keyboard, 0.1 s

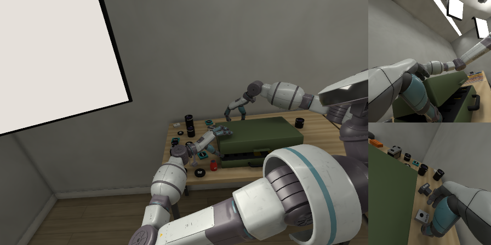R 250 717 1170, -1 100 -1, -92 0 39, 61, tips 21 17 153, 33 99 155, 9 99 155. L 128 671 868, 82 52 23, -42 82 -39, 110, tips 21 7 153, 30 -123 155, 6 -123 154. Base. Camera 1601, -7 51 86, 99 14 0

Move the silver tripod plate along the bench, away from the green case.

R> a4 f9 L> x4
